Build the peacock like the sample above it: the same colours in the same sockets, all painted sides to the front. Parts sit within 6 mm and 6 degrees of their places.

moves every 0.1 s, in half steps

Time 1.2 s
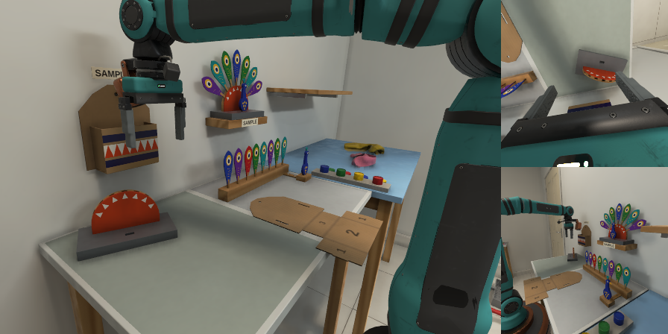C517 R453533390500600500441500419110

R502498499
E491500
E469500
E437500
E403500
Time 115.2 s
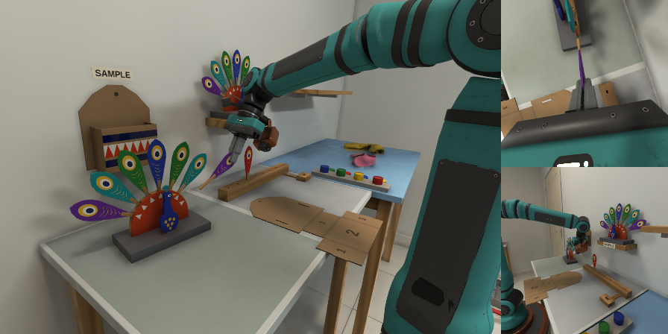C517 R488554430467588466427499569002

R452524452
R474516471
hold
hold
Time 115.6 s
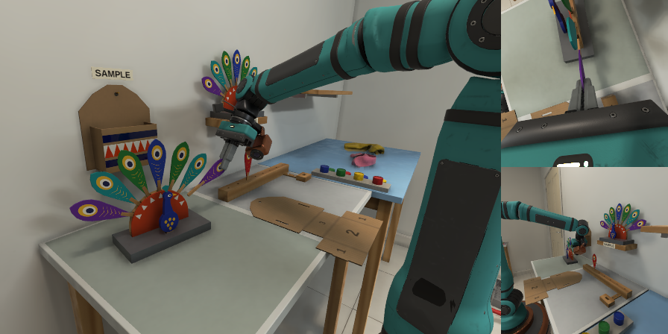C517 R483557425465586463428501569002

hold
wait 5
R497500495501500502500
R491504489
R488506486
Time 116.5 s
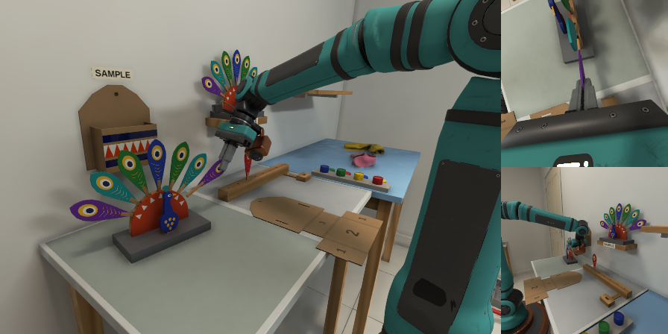C517 R483558425465586463428500569002

R486508483
R485508481
R484510479
R480512477
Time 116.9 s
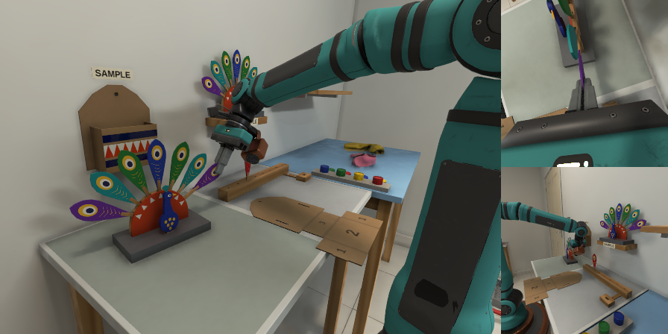C517 R480560422465586463428500569002

R479514475
R480514477
R485510481
R490506487
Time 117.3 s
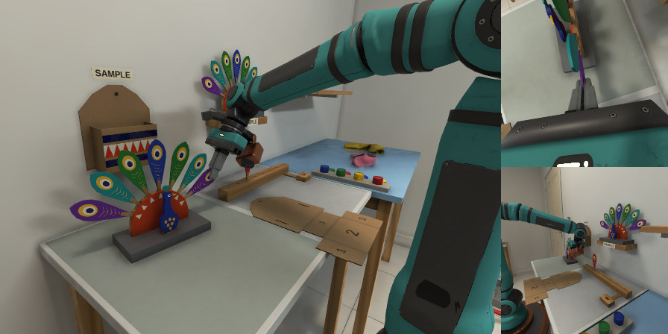C517 R476562419465586463428500569002

hold
hold
R500500496500500500527
hold
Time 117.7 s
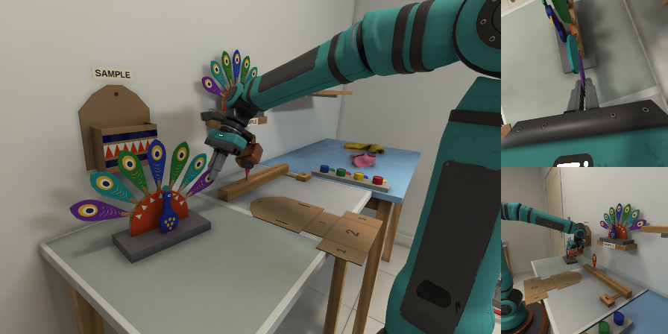C517 R476562418465586463428500569005

hold
hold
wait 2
R505476504
R512454509501500502500
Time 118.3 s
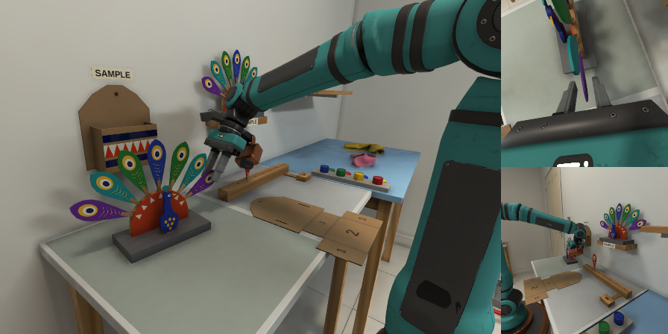C517 R476562418465586463428500569029

R518426511505500504500
R521408509510500510500
R523396496520500519500
R525394483528500528500
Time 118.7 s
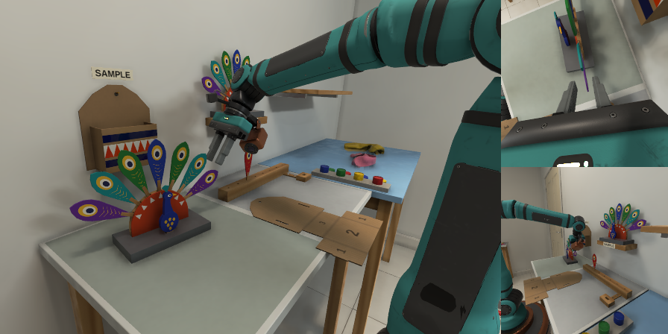C517 R479549420461586467428493569029

R525402467532502532500
R524414458535500535500
R525424448535500535500
R529432440535500535500
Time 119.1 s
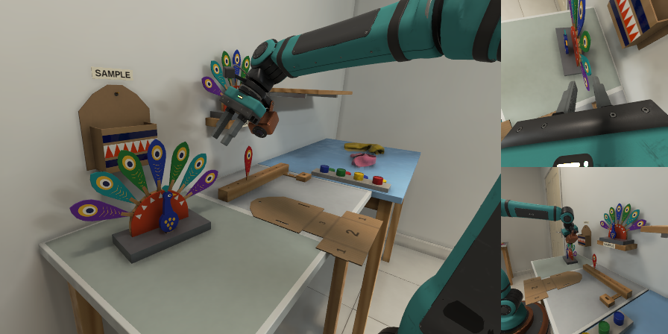C517 R483535415447582481431470566029

R536438432533502532500
R544450429528502527500
R545466438520502521500
R542482449513500513500
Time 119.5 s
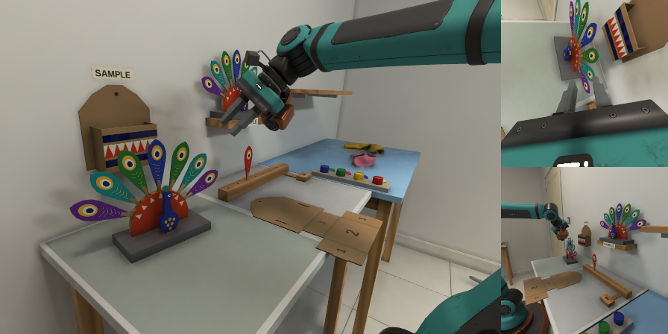C517 R489525403432573497440446558029

R528494469
hold
hold
hold
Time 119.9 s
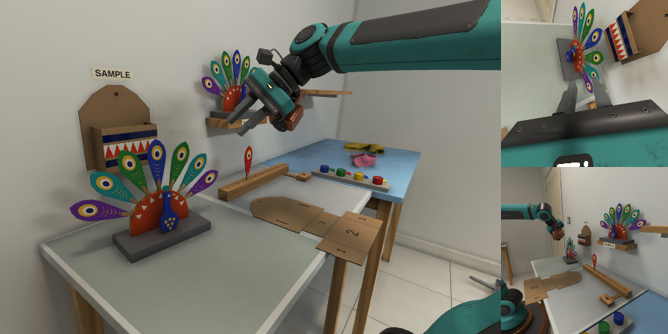C517 R493524399430571499441442557029

hold
R502498499
hold
hold
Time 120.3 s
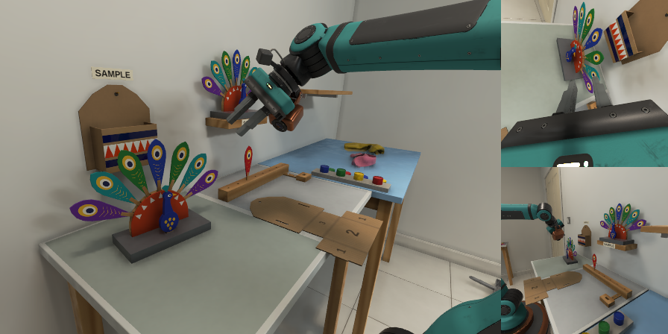C517 R493524399430571499441443557029

hold
hold
hold
hold
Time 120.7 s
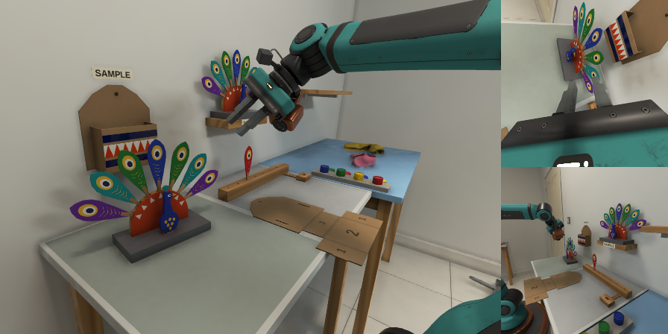C517 R493524399430571499441443557029

done
